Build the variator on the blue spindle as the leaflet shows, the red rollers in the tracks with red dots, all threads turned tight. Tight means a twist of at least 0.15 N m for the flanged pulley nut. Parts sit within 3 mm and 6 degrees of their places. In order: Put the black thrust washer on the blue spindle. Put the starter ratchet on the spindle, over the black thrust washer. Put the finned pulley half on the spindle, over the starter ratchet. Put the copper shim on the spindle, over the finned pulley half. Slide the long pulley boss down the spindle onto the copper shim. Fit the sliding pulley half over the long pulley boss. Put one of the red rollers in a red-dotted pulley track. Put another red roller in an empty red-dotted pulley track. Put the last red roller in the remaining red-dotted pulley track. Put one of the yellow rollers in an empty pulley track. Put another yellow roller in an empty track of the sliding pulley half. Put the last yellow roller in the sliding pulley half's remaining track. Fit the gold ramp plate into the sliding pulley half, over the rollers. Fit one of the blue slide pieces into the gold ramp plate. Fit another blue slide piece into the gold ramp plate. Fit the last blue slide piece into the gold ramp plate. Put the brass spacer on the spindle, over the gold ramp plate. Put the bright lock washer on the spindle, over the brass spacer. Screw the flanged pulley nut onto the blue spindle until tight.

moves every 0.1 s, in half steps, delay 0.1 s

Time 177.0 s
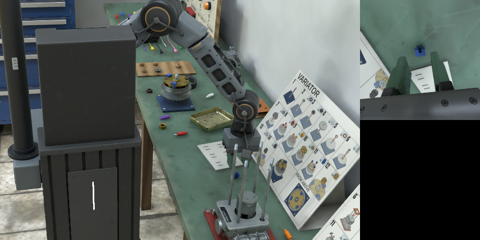C530 R556725576500600500402500479034e496619588

R498526501500502500500
R500530500500504500500
R500526500
R497522499
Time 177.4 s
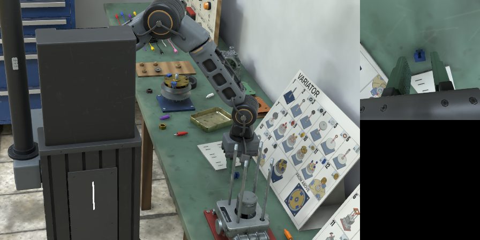C530 R556730576500600500402500481034e498621588

R500520500
R500512500
hold
hold
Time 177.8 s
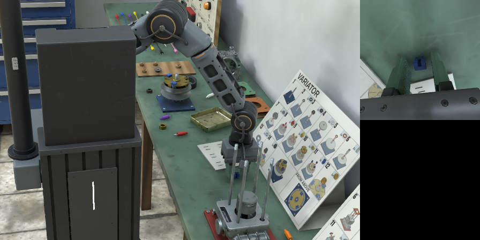C530 R556734576500600500402500481034e499623587

R500498500500500500466
hold
R500500500
hold
hold
